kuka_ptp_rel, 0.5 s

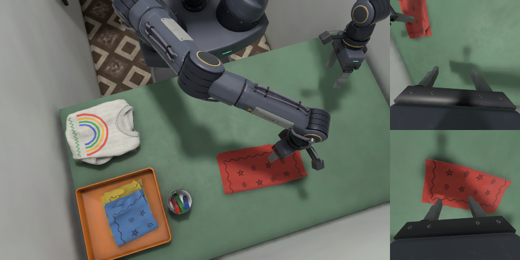R joints -22 81 33 45 -61 81 41, 578 110 72, 10 -15 -98, 23 -96 17, 64. L joints 49 8 29 120 -17 32 -119, 397 333 155, 31 -11 -95, -90 27 -33, 80. Torso joints 495. Base. Camera 653 -196 984, -24 7 -97, 29 96 0

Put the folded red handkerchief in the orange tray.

R: PTP_REL {A1 -5.05, A2 9.47, A3 1.16, A4 -20.52, A5 4.68, A6 1.14, A7 6.42}
L: PTP_REL {A1 -1.68, A2 -3.30, A3 -1.50, A4 -0.96, A5 -3.73, A6 7.82, A7 8.85}
